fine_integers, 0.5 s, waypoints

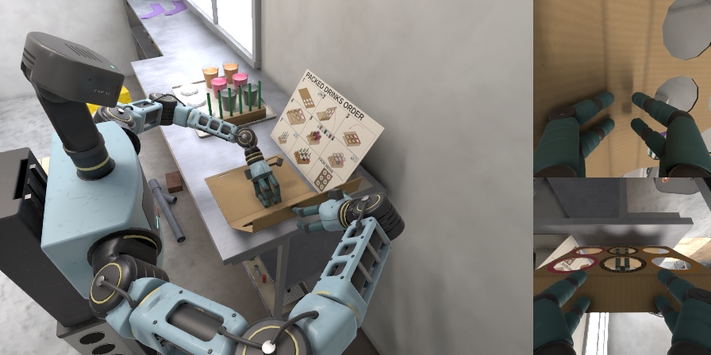R 482 -137 1107, -6 72 -69, -100 -8 0, 83, tips 19 -50 131, 19 50 131, -19 51 131, -19 -50 130. L 463 84 918, 7 -81 -58, 5 -57 82, 20, tips 19 19 131, 19 -17 130, -19 -17 130, -19 19 131. Base. Camera 177 -540 1698, 28 66 -70, 92 -38 1
48213,-13652,110730,-18255,16803,7806,8315,1857,-4966,13091,1857,4969,13145,-1857,5060,13102,-1857,-5006,13046,46313,8365,91770,21825,922,488,2006,1856,1904,13103,1857,-1722,13046,-1857,-1722,13040,-1857,1930,13094,0,0,0

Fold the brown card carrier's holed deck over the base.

47125,-678,117310,-18799,17271,7166,8333,1857,-4965,13175,1857,5005,13140,-1857,4972,13099,-1857,-4987,13087,46324,8347,91498,21787,922,482,2924,1857,1990,13092,1857,-2688,13253,-1857,-2687,13246,-1857,2001,13112,-2,3,1
